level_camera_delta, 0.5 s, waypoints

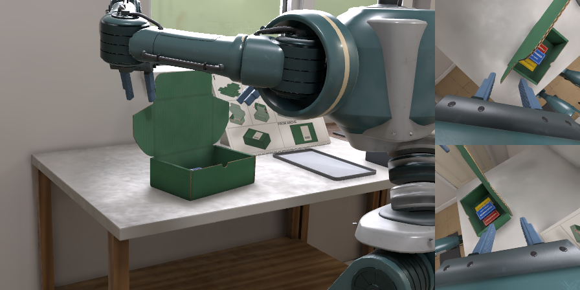R 86 268 1658, -65 71 -28, -31 10 95, 53. L -178 227 1430, 13 96 27, 92 -1 -40, 50. Base. Camera 465, 1 23 97, 100 -3 0

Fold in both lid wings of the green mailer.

R472510505504492515497 L501503502501499500500
